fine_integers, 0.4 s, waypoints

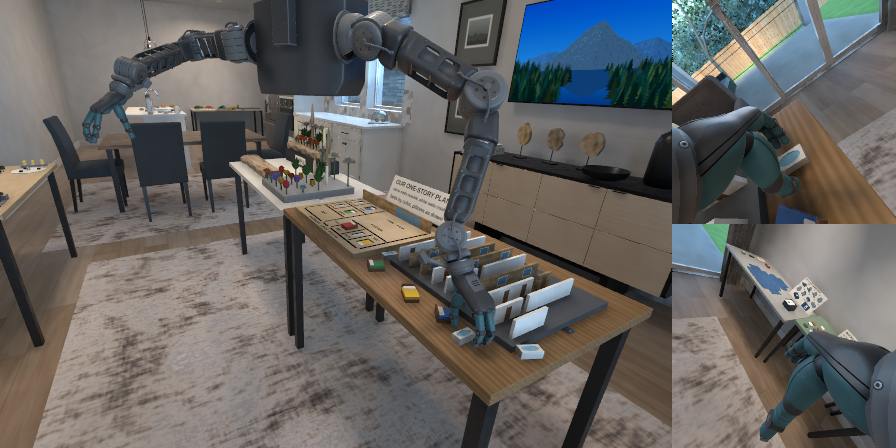R 391 -471 1207, 0 0 -100, 100 -1 0, 96, tips 15 -12 123, 21 106 124, 4 106 125, -13 107 122. L 252 631 843, 0 0 -100, -52 -86 0, 54, tips 15 -13 124, 24 -80 125, 6 -82 125, -10 -40 66. Base. Camera 970 706 1366, -79 -48 -37, -52 85 2
39085,-47128,120687,22290,22138,19,9600,1496,-1203,12307,2110,10564,12424,395,10632,12533,-1254,10668,12163,25198,63101,84348,-30253,8408,-24,5358,1514,-1255,12417,2406,-8038,12518,610,-8188,12511,-1003,-4044,6594,0,0,0

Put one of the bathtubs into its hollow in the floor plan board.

39076,-47151,120681,22290,22140,21,9600,1492,-1200,12307,2112,10562,12425,393,10631,12533,-1256,10666,12164,25162,63007,84232,-30245,8396,-32,4047,1516,-1872,12417,2406,-7230,12520,608,-7380,12512,-1004,-4051,6540,2,-7,3
